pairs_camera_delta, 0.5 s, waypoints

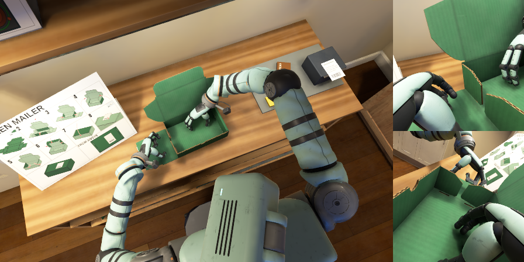R 10 -20 1054, 7 62 78, -97 22 -8, 52, tips 13 7 104, 18 72 105, 3 72 105. L -135 54 1022, 62 2 78, 32 90 -29, 36, tips 13 -4 99, 13 -70 95, 5 -36 62. Base. Camera 1826, -3 -33 -94

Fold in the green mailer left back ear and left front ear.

R: position x=+4 y=+8 z=+13 rotation rx=-0.3 ry=+2.1 rz=-0.9 grip=+7 thumb thumb_x=+0 thumb_y=-1 thumb_z=+0 index index_x=+0 index_y=+1 index_z=+1 middle middle_x=-3 middle_y=+10 middle_z=+4 | L: position x=-28 y=+6 z=-19 rotation rx=+0.4 ry=-13.5 rz=+31.5 grip=-10 thumb thumb_x=+0 thumb_y=-5 thumb_z=-8 index index_x=+0 index_y=+2 index_z=-4 middle middle_x=+0 middle_y=+0 middle_z=+0 | base forward=+0 left=-1 turn_left=+0.0
